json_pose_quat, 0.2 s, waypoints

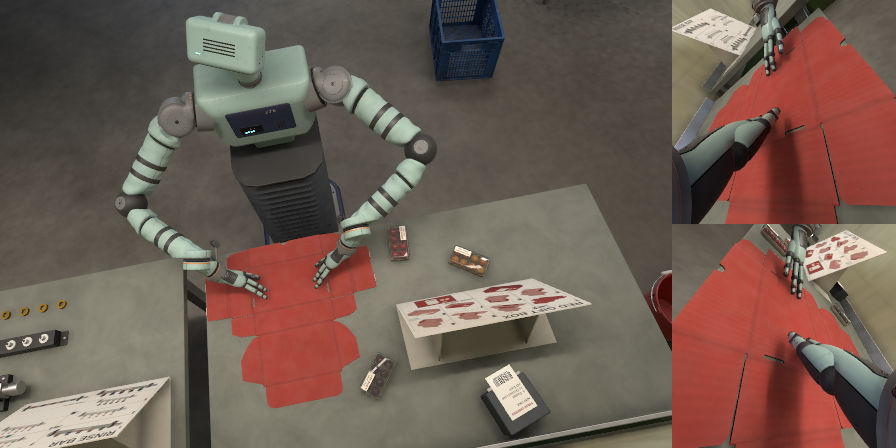R 485 -176 794, -3 -5 -100, 53 85 -6, 27, tips 46 87 63, 22 121 80, 1 132 81. L 481 134 794, -3 5 -100, -54 84 6, 27, tips 47 -87 63, 23 -121 81, 2 -132 81. Base. Camera 971 171 2096, -44 -1 -90, 16 98 -9
{"right": {"position": [0.485, -0.176, 0.794], "rotation": [0.007, -0.275, -0.961, 0.031], "gripper": 0.027, "thumb": [0.046, 0.087, 0.063], "index": [0.022, 0.121, 0.080], "middle": [0.001, 0.132, 0.081]}, "left": {"position": [0.481, 0.134, 0.794], "rotation": [0.009, 0.282, -0.959, -0.031], "gripper": 0.027, "thumb": [0.047, -0.087, 0.063], "index": [0.023, -0.121, 0.081], "middle": [0.002, -0.132, 0.081]}, "base": [0.000, 0.000, 0.000]}

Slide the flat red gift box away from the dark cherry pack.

{"right": {"position": [0.422, -0.164, 0.791], "rotation": [0.010, -0.277, -0.960, 0.040], "gripper": 0.011, "index": [0.022, 0.120, 0.081], "middle": [0.007, 0.123, 0.090]}, "left": {"position": [0.417, 0.147, 0.791], "rotation": [0.014, 0.278, -0.960, -0.041], "gripper": 0.012, "index": [0.023, -0.120, 0.082], "middle": [0.006, -0.123, 0.092]}, "base": [-0.001, 0.000, -0.001]}
